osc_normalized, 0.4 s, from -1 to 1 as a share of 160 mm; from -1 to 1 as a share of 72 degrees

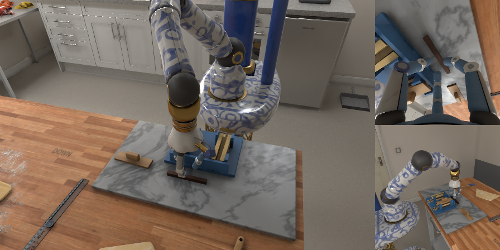R 524 -32 61, 0 0 -100, 47 -88 0, 30, tips 0 -23 147, 19 11 146, -20 12 146. Base. Camera 1013 133 625, -74 -24 -63, -29 96 -3

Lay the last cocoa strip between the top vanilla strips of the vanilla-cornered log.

[0.006, -0.001, -0.093, 0.000, 0.000, 0.000, 0.58, 0.000, 0.000, 0.000, 0.000, 0.000, 0.000, 0.000, 0.000, 0.000, 0.000, 0.000, 0.000]
